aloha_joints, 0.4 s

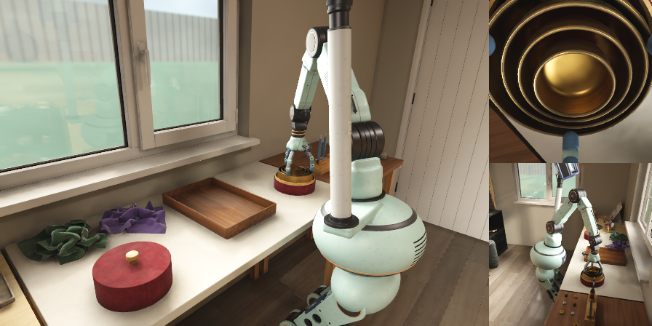R joints 33 26 118 9 29 -78, 342 -232 99, 0 0 -100, 78 62 0, 131, tips 0 -73 147, 64 37 146, -63 37 147. Torso joints 274. Base. Camera -409 924 586, 64 -69 -33, -73 -69 2
[0.569, 0.453, 2.063, 0.149, 0.514, -1.368, 0.92, 0.000, -0.073, 0.147, 0.064, 0.037, 0.146, -0.063, 0.037, 0.147, 0.274, 0.000, 0.000, 0.000]

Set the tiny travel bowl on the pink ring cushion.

[0.577, 0.461, 2.048, 0.149, 0.522, -1.376, 0.92, 0.000, -0.073, 0.147, 0.064, 0.036, 0.147, -0.064, 0.037, 0.147, 0.274, 0.000, 0.000, 0.000]
